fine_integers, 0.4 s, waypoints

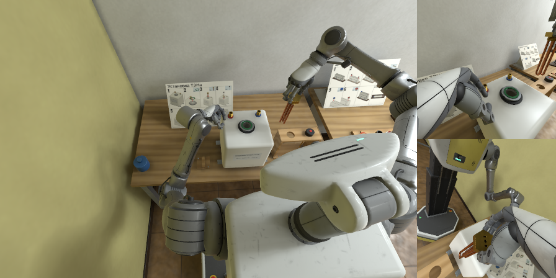R 579 -203 481, 0 0 -100, -47 88 0, 48, tips 13 18 134, 25 82 135, 6 83 135, -11 47 60. L 575 93 337, -9 -56 -83, -96 28 -8, 6, tips 17 -34 122, 19 -67 124, 7 -47 80, -11 -43 71. Base. Camera 2 185 1088, 54 -1 -84, -6 -100 -2
57898,-20326,48095,-7633,30451,25,4803,1328,1831,13400,2545,8248,13545,630,8259,13533,-1082,4701,6029,57516,9285,33716,15691,-21459,5764,644,1705,-3445,12189,1853,-6712,12370,705,-4706,7992,-1057,-4317,7117,0,0,0

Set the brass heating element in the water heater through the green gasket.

58754,-11315,48032,-11936,29072,-15,3256,1529,5333,12401,2445,6449,13144,630,6561,13033,-1081,4708,6031,58147,13722,34158,17458,-18346,6877,663,1716,-3427,12190,1852,-6699,12362,702,-4719,8028,-1059,-4316,7127,-1,-3,-1
